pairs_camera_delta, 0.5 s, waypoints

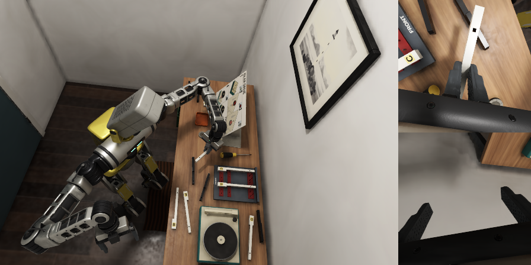R -302 430 980, 12 78 61, 93 -31 20, 110. L 44 105 1435, -29 64 71, -71 -64 29, 11. Base. Camera 1404, 11 -51 -85

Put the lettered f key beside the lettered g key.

R: position x=+0 y=+0 z=+0 | L: position x=+69 y=+34 z=-35 rotation rx=+4.8 ry=-22.6 rz=-38.1 grip=-11 | base forward=+0 left=+0 turn_left=+0.0
